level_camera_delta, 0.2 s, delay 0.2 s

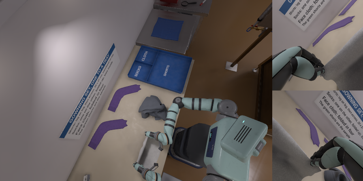R -13 1115 75, -20 98 8, -91 -21 36, 0, tips 12 34 105, 18 42 105, 3 41 105. L -96 1113 -137, -19 98 8, 91 21 -37, 0, tips 15 -36 103, 18 -47 105, 5 -42 103. Base. Camera 1213, -9 92 39, 100 10 0

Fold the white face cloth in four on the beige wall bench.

R524505490503500506500t508542471i496472482m501486491 L523505490503500506500t504465476i497527484m499508496 B500500500
